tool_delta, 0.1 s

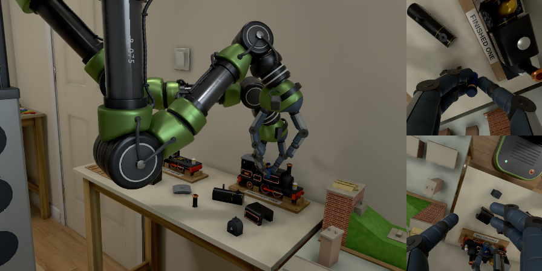R 170 207 699, 0 100 0, -96 0 27, 44, tips 0 -31 145, 12 30 147, -12 30 146. L 204 329 900, 0 100 0, 96 0 28, 6, tips 0 13 145, 12 -10 147, -12 -11 147. Base. Camera 452, 1 25 97, 100 -4 0

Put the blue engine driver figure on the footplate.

R500500478500500500501t500501500i500499500m500500500 L500500477500500500494t500495498i500505498m500504499 B500500500
